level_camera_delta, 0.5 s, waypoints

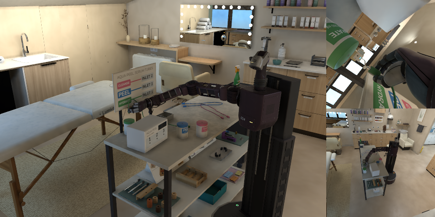R -220 681 1786, -100 9 -3, 3 -1 -100, 9, tips 13 30 104, 20 52 105, 6 51 104, -9 36 47, -18 35 43. Base. Camera 1713, 0 35 94, 100 0 0

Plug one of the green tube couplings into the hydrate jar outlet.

R497518500498500500491t501512495i499493498m500496498r500500500l501499501 B500500500
